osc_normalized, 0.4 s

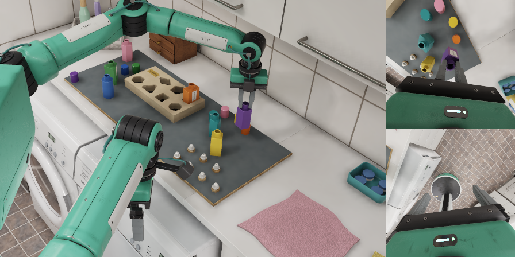R 470 -172 306, 0 0 -100, 0 -100 0, 110. L 732 425 166, 0 1 -100, 100 -3 0, 21. Base. Camera 572 -866 1101, 0 78 -63, 100 3 3

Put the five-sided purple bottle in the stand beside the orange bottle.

[0.002, -0.001, -0.001, 0.000, 0.000, 0.000, -1.00, -0.402, 0.420, 0.162, 0.002, -0.003, 0.027, 1.00, 0.000, 0.000, 0.000]
